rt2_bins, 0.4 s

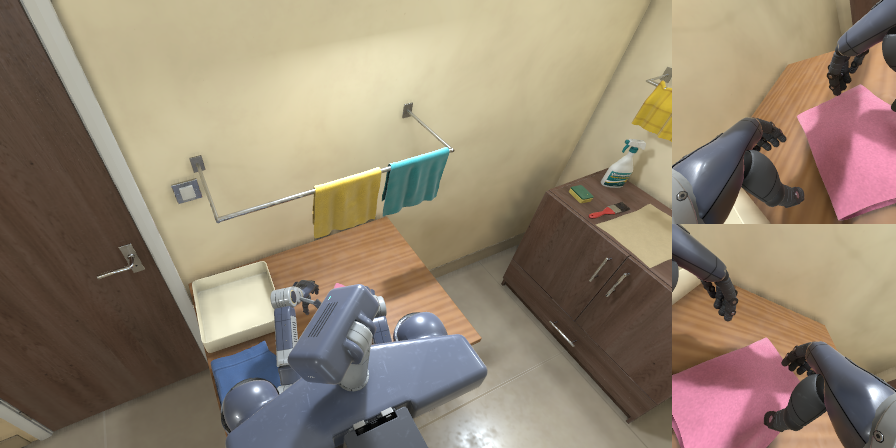R 441 -220 887, 13 8 -99, 93 -35 10, 73, tips 15 3 124, 21 90 125, 4 90 125, -13 91 121, -27 91 109. L 523 -76 888, 0 -14 -99, -75 65 -9, 73, tips 15 -3 124, 21 -90 125, 4 -91 125, -13 -91 122, -27 -93 108. Base. Camera -272 168 2159, 64 -28 -72, -40 -92 0

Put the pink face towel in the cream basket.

0 114 117 106 130 133 101 63 128 128 128 128 128 128 128 128 128 128 128 128 128 128 128 124 93 109 130 131 81 63 128 128 128 128 128 128 128 128 128 128 128 128 128 128 128 128 128 128
